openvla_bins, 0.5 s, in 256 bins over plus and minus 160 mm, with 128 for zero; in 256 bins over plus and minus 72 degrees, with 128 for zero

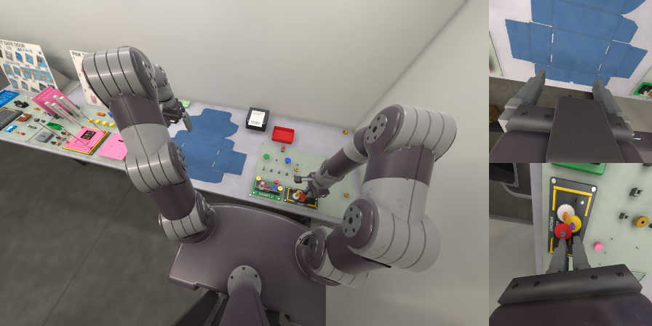R 289 136 732, -1 50 86, -10 -86 50, 14. L -288 -162 715, 0 50 87, 97 21 -12, 94. Base. Camera 753, 0 -50 -87

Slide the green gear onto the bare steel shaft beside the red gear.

123 105 100 128 128 128 113 128 128 128 128 128 128 255 128 128 128
